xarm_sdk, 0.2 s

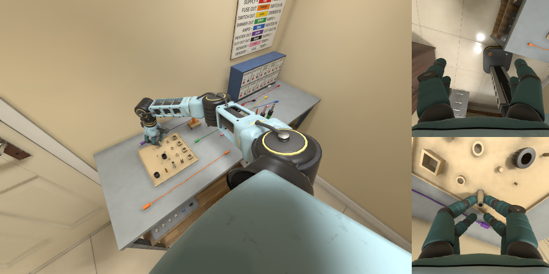R 597 -257 44, 9 4 -100, -37 93 0, 10, tips 19 -13 131, 19 13 131, -19 13 131, -19 -14 131. L 391 270 327, 0 0 -100, 0 -100 0, 112, tips 19 66 131, 19 -66 131, -19 -66 131, -19 66 131. Base. Head -52 50. Camera 102 -60 618, 40 -51 -76, -78 -62 0
right.set_servo_cartesian([597.5, -257.4, 43.9, 180.0, 5.6, -158.5])
right.set_gripper_position(75)
right.move_thumb(18.6, -12.8, 131.3)
right.move_index(18.6, 13.3, 131.0)
right.move_middle(-18.6, 13.2, 130.9)
right.move_ring(-18.6, -14.3, 130.8)
left.set_servo_cartesian([390.8, 269.7, 327.3, 179.9, 0.1, 0.0])
left.set_gripper_position(850)
left.move_thumb(18.6, 66.1, 131.0)
left.move_index(18.6, -66.1, 131.0)
left.move_middle(-18.6, -66.1, 131.0)
left.move_ring(-18.6, 66.1, 131.0)
base.move(0.0, 0.0, 0.0)
head.move(-51.6, 49.5)

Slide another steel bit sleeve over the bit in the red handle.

right.set_servo_cartesian([597.5, -257.3, 43.9, 180.0, 5.6, -158.5])
right.set_gripper_position(0)
right.move_thumb(18.6, -11.8, 131.3)
right.move_index(18.6, 12.3, 131.0)
right.move_middle(-18.6, 10.4, 130.9)
right.move_ring(-18.6, -10.3, 130.8)
left.set_servo_cartesian([390.6, 269.6, 327.3, 180.0, 0.2, 0.0])
base.move(0.0, -0.1, 0.0)
head.move(-51.5, 49.5)
